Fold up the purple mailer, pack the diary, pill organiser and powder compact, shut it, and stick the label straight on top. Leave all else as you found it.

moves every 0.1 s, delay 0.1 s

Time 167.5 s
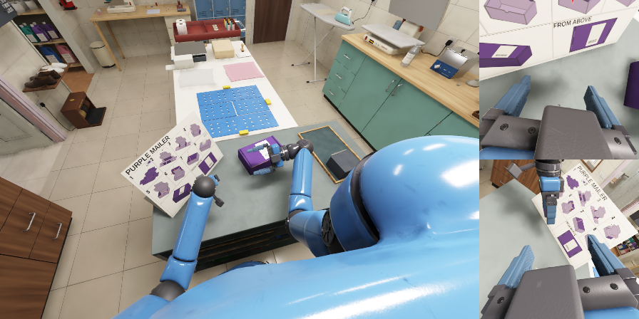C553 R512659364405528487470427561094e551649294 L461681350482584551584486552093e452650244

R513500496490509494500 L501479500499505498466
R524501491481519487500 L500458500498511496500
R528501489478523486500 L499451500497513495500
R528501489478524488500 L500452500497512495500
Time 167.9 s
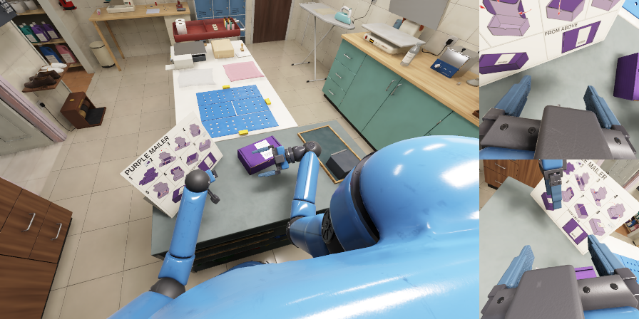C553 R521659362409541501478448582094e551651286 L461667350493586551590483541078e452649249

R529502490479526489500 L501451501498512495500
R529503490480527490500 L501452502499513495500
R530503490481527491500 L500452502499513495500
R530502490482528492500 L499452501499512495500
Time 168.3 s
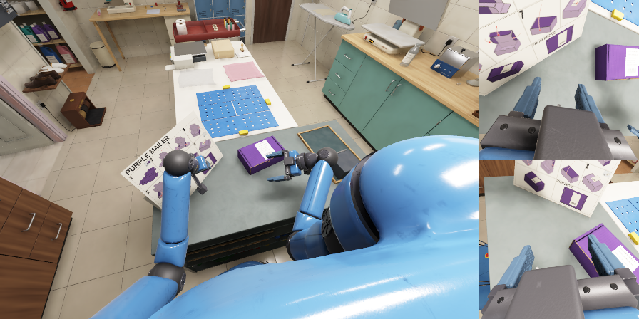C553 R534660357422558522510477597094e549653276 L461645350510587549594477523059e450645260

R530501489483529492500 L497452502504512494500
R531502489484530493500 L492453505508512494500
R532502489485530493500 L481461510508511494500
R532502489486531494500 L471472516506511494500
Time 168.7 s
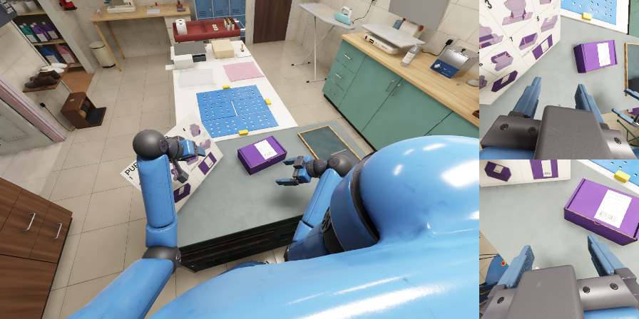C553 R548661352443573537552497586094e546654269 L457625353526581553594467503059e444639270

R531502490487531494500 L464485520502511495500
R531503490487531494500 L460494521499511496500
R532503490488532494500 L459499521498512497500
R532502490490533495500 L460500521498512497500
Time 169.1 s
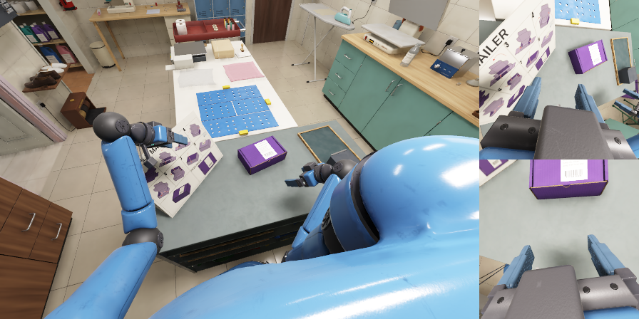C553 R563662347470585543586505550094e544654264 L440621362541578547591461486059e431631279

R532502490492533495500 L460501521498512496500
R532502489493533496500 L461502520498513496500
R532502489493534497500 L461506520499513496500
R531502489494534497500 L462512520501512495500
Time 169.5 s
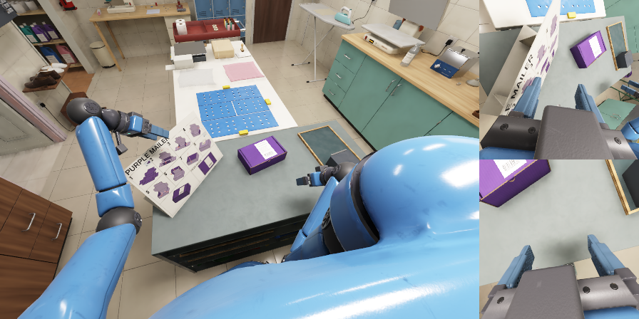C553 R579663342501592540600502493094e543654263 L420624373556576534582454467059e418617287

R529502490495532498500 L467519518502510495500
R528502491495530499500 L473525515503509496500
R520501494497521500500 L483519509502506497500
R508501497499508500500 L494508503
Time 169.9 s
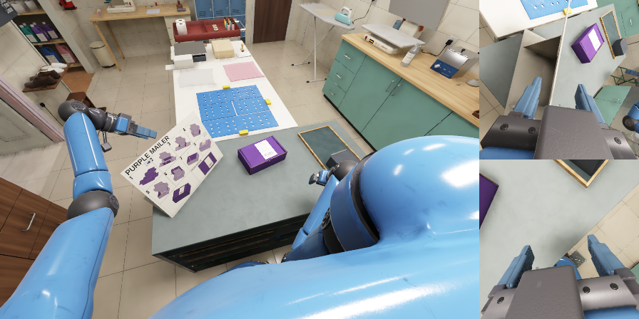C553 R589664339515593532591500458094e544654264 L410631378565571529575450456059e409605291

hold
hold
hold
R499499500500500500500
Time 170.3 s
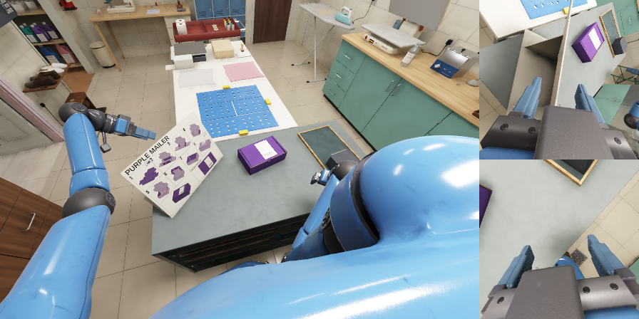C553 R589664339516593532590500457094e544654264 L410632378564571529575450457059e409605291

L500501501
R500500501 L500501501
hold
hold
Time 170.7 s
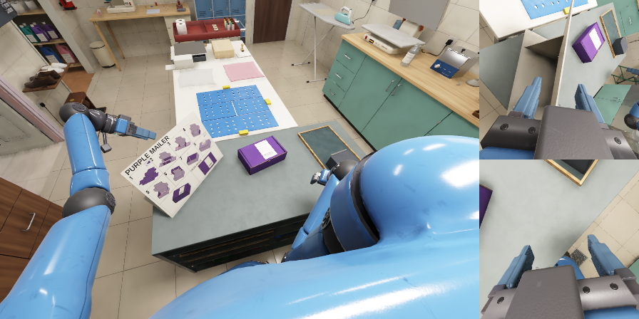C553 R589664339516594532590500457094e544654264 L410632378564571529575450457059e409605291

L511511504
L522523508501500500500
L527528510
L524526510
